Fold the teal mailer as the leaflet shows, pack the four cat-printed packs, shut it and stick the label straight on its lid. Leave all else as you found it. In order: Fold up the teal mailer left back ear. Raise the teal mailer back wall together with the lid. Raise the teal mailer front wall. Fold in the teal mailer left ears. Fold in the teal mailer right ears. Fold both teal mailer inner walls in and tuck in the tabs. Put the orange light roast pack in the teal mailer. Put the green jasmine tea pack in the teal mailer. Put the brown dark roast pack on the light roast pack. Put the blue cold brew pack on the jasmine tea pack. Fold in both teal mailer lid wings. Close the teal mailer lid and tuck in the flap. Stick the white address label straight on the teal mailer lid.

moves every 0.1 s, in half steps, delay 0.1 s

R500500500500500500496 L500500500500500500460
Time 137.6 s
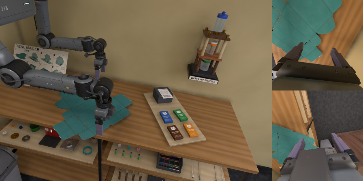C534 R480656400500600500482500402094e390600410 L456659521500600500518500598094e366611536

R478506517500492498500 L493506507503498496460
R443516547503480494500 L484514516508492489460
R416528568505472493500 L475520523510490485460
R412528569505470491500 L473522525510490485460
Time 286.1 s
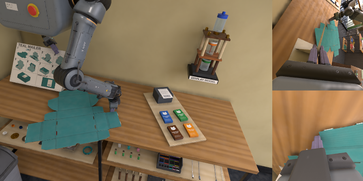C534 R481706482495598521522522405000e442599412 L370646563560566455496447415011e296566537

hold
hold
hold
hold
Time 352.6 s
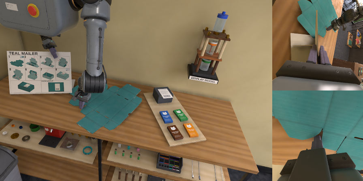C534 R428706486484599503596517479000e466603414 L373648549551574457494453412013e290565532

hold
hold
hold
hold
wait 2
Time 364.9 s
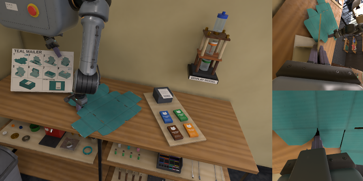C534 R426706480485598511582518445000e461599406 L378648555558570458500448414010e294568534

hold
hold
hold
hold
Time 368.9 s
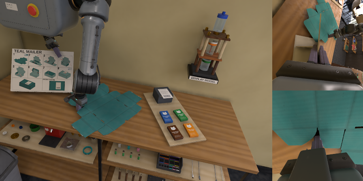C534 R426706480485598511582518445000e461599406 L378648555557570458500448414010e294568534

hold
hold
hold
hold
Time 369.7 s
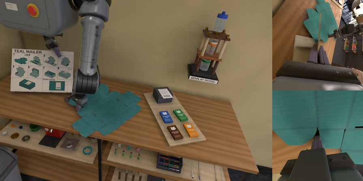C534 R426706480485598511582518445000e461599406 L378648555557570458500448414010e294568534

hold
hold
hold
hold
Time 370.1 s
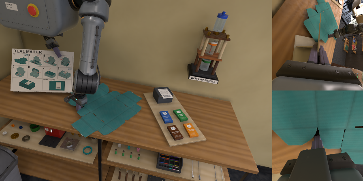C534 R426706480485598511582518445000e461599406 L378648555557570458500448414010e294568534

hold
hold
hold
hold
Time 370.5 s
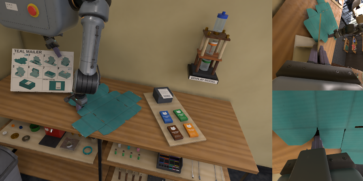C534 R426706480485598511582518445000e461599406 L378648555557570458500448414010e294568534

hold
hold
hold
hold
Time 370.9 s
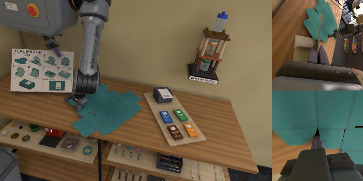C534 R426706480485598511582518445000e461599406 L378648555557570458500448414010e294568534

hold
hold
hold
hold
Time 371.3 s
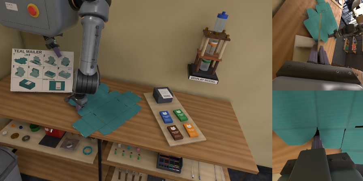C534 R426706480485598511582518445000e461599406 L378648555557570458500448414010e294568534

hold
hold
hold
hold
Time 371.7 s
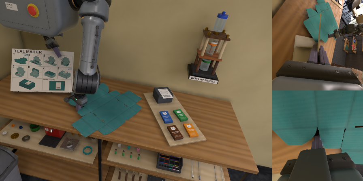C534 R426706480485598511582518445000e461599406 L378648555557570458500448414010e294568534

hold
hold
hold
hold
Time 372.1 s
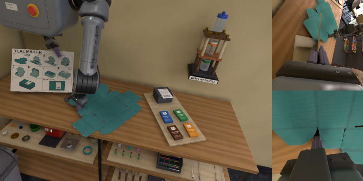C534 R426706480485598511582518445000e461599406 L378648555557570458500448414010e294568534

hold
hold
hold
hold
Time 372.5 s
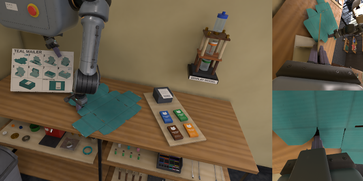C534 R426706480485598511582518445000e461599406 L378648555558570458500448414010e294568534

hold
hold
hold
hold
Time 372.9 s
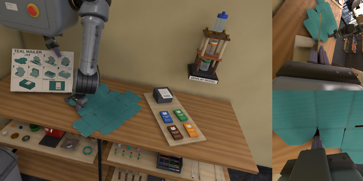C534 R426706480485598511582518445000e461599406 L378648555558570458500448414010e294568534

hold
hold
hold
hold
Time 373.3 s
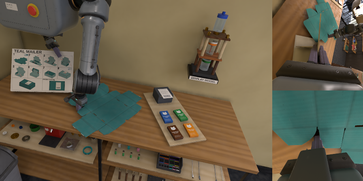C534 R426706480485598511582518445000e461599406 L378648555557570458500448414010e294568534

hold
hold
hold
hold
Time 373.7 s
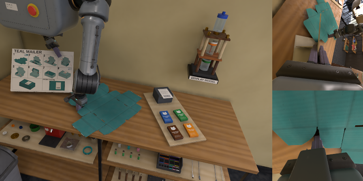C534 R426706480485598511582518446000e461599406 L378648555558570458500448414010e294568534

hold
hold
hold
hold
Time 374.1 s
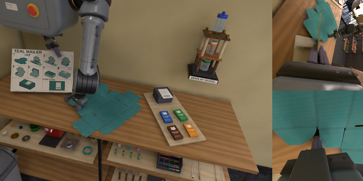C534 R426706480485598511582518446000e461599406 L378648555558570458500448414010e294568534

hold
hold
hold
hold
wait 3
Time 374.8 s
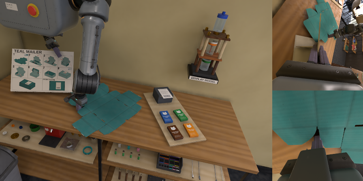C534 R426706480485598511582518446000e461599406 L378648555558570458500448414010e294568534

hold
hold
hold
hold
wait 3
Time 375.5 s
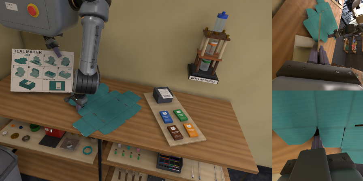C534 R426706480485598511582519446000e461599406 L378648555558570458500448414010e294568534

hold
hold
hold
hold
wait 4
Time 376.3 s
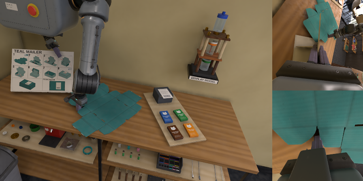C534 R426706480485598511582519446000e461599406 L378648555557570458500448414010e294568534

hold
hold
hold
hold
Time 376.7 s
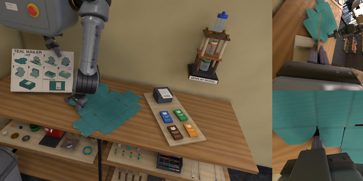C534 R425706480485598511582519446000e461599406 L378648555558570458500448414010e294568533

hold
hold
hold
hold
hold
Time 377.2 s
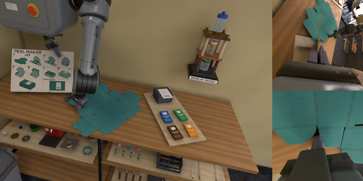C534 R426706480485598511582519446000e461599406 L378648555558570458500448414010e294568534

hold
hold
hold
hold
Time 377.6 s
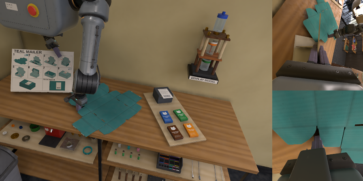C534 R425706480485598511582519446000e461599406 L378648555558570458500448414010e294568534

hold
hold
hold
hold
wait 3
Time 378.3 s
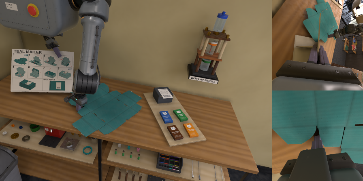C534 R425706480485598511582519446000e461599406 L378648555558570458500448414010e294568534

hold
hold
hold
hold
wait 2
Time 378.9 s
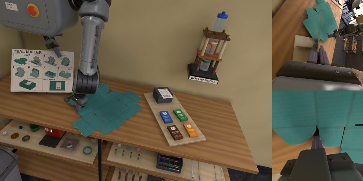C534 R425706480485598511582519446000e461599406 L378648555558570458500448414010e294568534

hold
hold
hold
hold
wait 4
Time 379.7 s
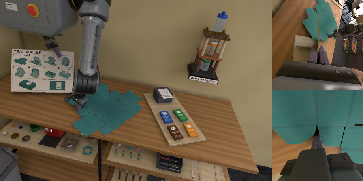C534 R425706480485598511582519446000e461599406 L378648555558570458500448414010e294568534

hold
hold
hold
hold
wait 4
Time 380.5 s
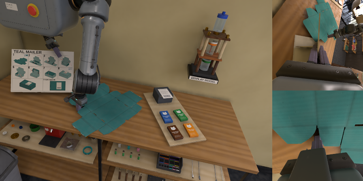C534 R425706480485598511582519446000e461599406 L378648555558570458500448414010e294568534

hold
hold
hold
hold
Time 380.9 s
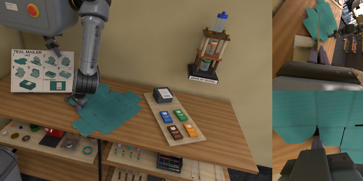C534 R425706480485598511582519446000e461599406 L378648555558570458500448414010e294568533

hold
hold
hold
hold
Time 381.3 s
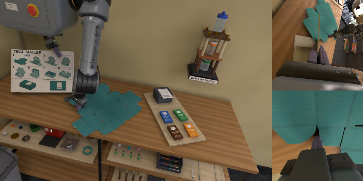C534 R425706480485598511582519446000e461599406 L378648555558570458500449414010e294568533

hold
hold
R508504494
hold
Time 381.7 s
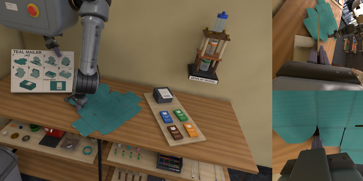C534 R425706480485598511582519446000e461599406 L378648555558570458500449414011e294568533

hold
hold
hold
hold
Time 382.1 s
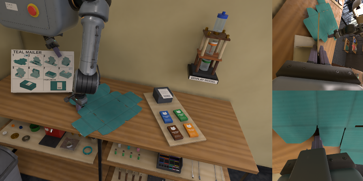C534 R425706480485598511582519446000e461599406 L378648555558570458500449414011e294568533

hold
hold
hold
hold
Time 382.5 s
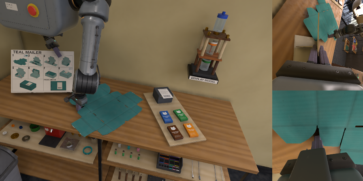C534 R425706480485598511582519446000e461599406 L378648555558570458500449414011e294568533

hold
hold
hold
hold
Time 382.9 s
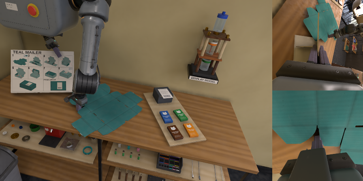C534 R426706480485598511582519446000e461599406 L378648555558570458500449414011e294568533

hold
hold
hold
hold
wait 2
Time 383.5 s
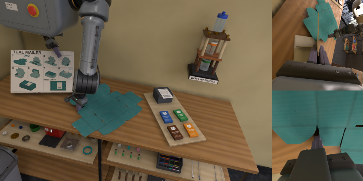C534 R426706480485598511582519446000e461599406 L378648555558570458500449414011e294568533

hold
hold
hold
hold
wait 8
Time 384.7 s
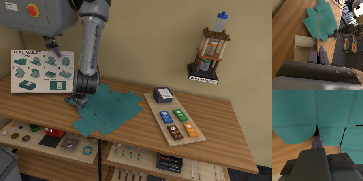C534 R426706480485598511582519446000e461599406 L378648555558570458500449414011e294568533

hold
hold
hold
hold
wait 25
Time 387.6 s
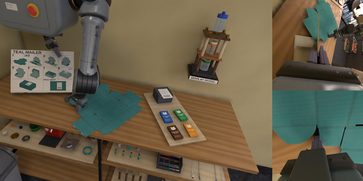C534 R426706480485598511582519446000e461599406 L378648555558570458500449414011e294568533

hold
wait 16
R504484494
R508462494
R522432499
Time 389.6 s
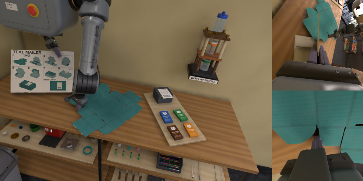C534 R426705480485598511582518446000e461599405 L378648555558570458500449414011e294568533

R542412506498500498500
R575428516496502494500
R603456525492504492500
R619472532492504492500
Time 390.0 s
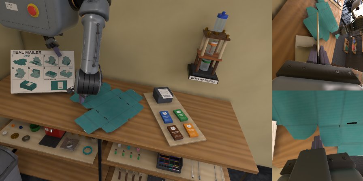C534 R434689482486599510582517445000e465595399 L378647555559569458500448414013e294568533

R629480531493504490500
R629484527493504490500
R629484529493504490500
R616484536494504492500
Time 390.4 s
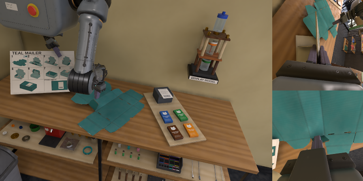C534 R459684489492599506581510442000e457597402 L377648555558570458500448414012e294568534

R616488538494504492500
R616496536494502492500
R616502536494502492500
R614508534494504492500
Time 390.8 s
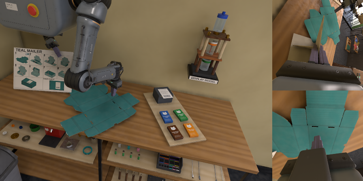C534 R484682497497600502579503439000e452604417 L377648556557572459500451413007e293567534

R614512534494504492500
R614512534494504494500
R614512536494504494500
R614512536494504492500
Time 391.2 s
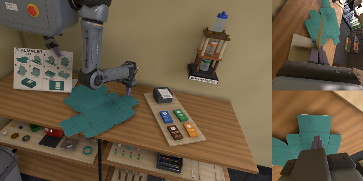C534 R510684505502600498578497437000e462609433 L377648556557571459500451413007e293567533

R611512532496504492500
R585510524498502494500
R555506517498502496500
R524504507
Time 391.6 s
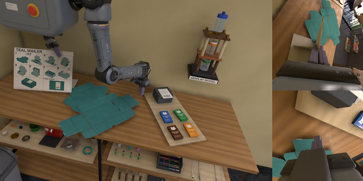C534 R534687513507600494576491435000e480609446 L377648556557571459499450413007e293567533

R506500502
R498500500
hold
hold
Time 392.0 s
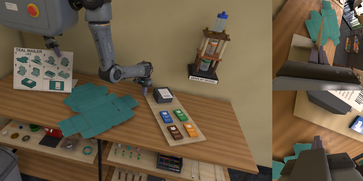C534 R536687513508599494575490435000e481609447 L377648556557571459499451413007e293567533

hold
hold
hold
hold
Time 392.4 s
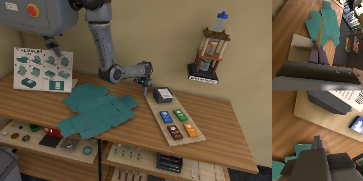C534 R536687514508599494575490435000e481609447 L377648556557571459499451413007e293567533

hold
hold
hold
hold
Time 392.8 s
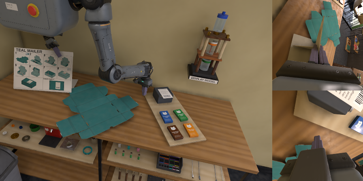C534 R536687514508599494575490435000e481609447 L377648556557571459499451413007e293567533

R487506473500506500500 L500504500
R477510449500514500500 L500506500
R471512436500516500500 L498506498
R473508441500516500500 L500506500
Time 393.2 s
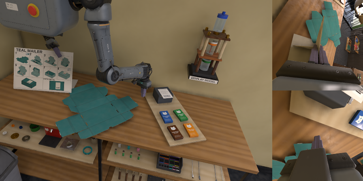C534 R533688508508599493572490431000e477610442 L377649556557572459500451413007e294568534

R473510441500516500500 L500504500
R475514441500514500500
R480526453498512500500
R486542469500508500500
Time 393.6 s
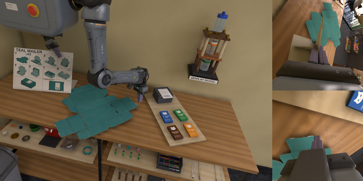C534 R528691495507600493563490423000e469609433 L377649556557571459500450413007e294568533

R493556486500504500500
R496562494
R502546500e526500507
R500526502
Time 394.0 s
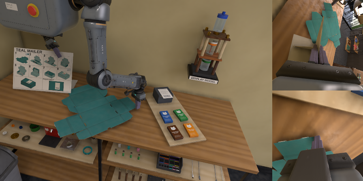C534 R525702490506599492560490421000e471609431 L377649556557571459500450413008e294568533

R491512512
R483504523
R483500519
hold
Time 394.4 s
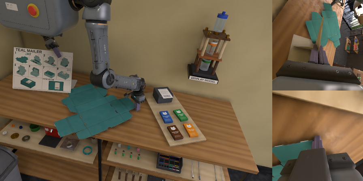C534 R525706493507599492560489420000e474609433 L376649556557572460501450413007e293567533

hold
hold
hold
hold
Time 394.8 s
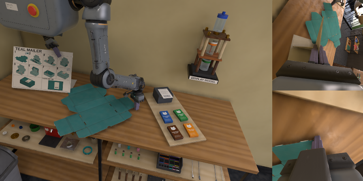C534 R524706493507599492560489421000e474609433 L376649557557572460501451413007e293567534

R494500502 L506506492
R494500502
hold
hold
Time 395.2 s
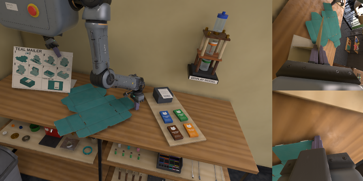C534 R524706493507599492560489420000e474609433 L376649557557572460500451413007e293567534

hold
hold
hold
R495500512500496502500 L507506490500504498500
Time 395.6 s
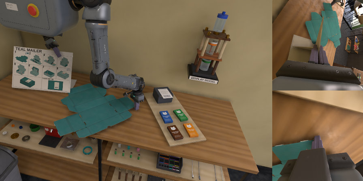C534 R524706493507599492560489421000e474609433 L376649557557571460500451413007e294567534

R495500524500492502500 L507506486500508498500
R494498532502490500500 L507506486502510498500
R492498532502490500500 L505508484500514498500
R490500532500492502500 L505508482498514498500
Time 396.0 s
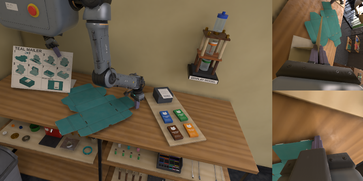C534 R524706497508599492564489424000e475609435 L376649556556572460499452412008e293567534

R488500533500492502500 L505508480498514498500
R487500523 L505510482
hold
hold
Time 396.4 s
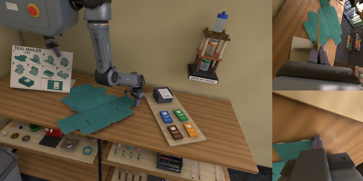C534 R525706502508599492566489426000e478609438 L376648556555572459496453412010e293567534

hold
hold
hold
hold
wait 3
